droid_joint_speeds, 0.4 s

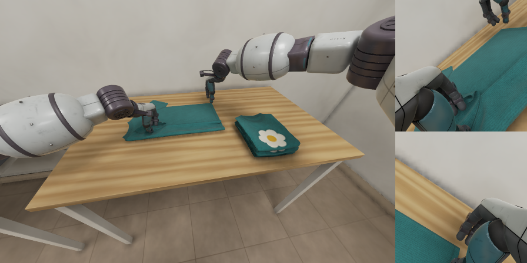R joints -40 144 63 78 76 -48 53, 976 -220 857, 0 -1 -100, 100 -2 0, 36, tips 21 29 153, 30 86 155, 6 86 154. L joints 113 49 -82 112 48 -64 55, 795 116 826, 10 -3 -99, -96 27 -11, 29, tips 21 -33 153, 30 -82 155, 6 -82 155. Torso joints 291. Base. Head -10 42. Camera 257 -15 1247, 73 -13 -67, -17 -98 0

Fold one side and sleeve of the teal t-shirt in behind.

[0.00, 0.00, 0.00, 0.00, 0.00, 0.00, 0.00, 0.70, 0.000, 0.000, 0.000, 0.000, 0.000, 0.000, 0.000, 0.000, 0.000, 0.01, -0.03, 0.01, -0.06, 0.06, -0.01, -0.04, 0.62, 0.002, 0.016, 0.001, 0.000, -0.011, 0.000, 0.000, -0.011, 0.000, 0.000, 0.000, 0.000, 0.000, 0.00, 0.00]
